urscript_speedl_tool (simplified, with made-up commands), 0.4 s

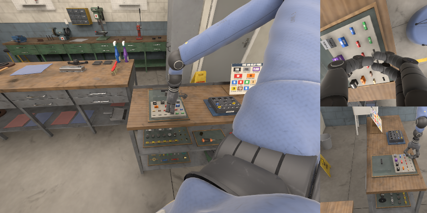R 77 539 597, -1 99 11, -30 10 -95, 0, tips 0 -11 159, 15 9 160, -15 5 158. Base. Head -37 40. Camera 611, 0 65 76, 100 0 0

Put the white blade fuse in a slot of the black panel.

speedl(in_tool([0.159, -0.076, -0.028, -0.05, 0.02, 0.01]), a=5)
rq_move(255)
set_thumb([0.000, 0.000, 0.000])
set_index([0.000, 0.000, 0.000])
set_middle([0.000, 0.000, 0.000])
set_base([0.000, 0.000, 0.000])
set_head([0.00, 0.00])
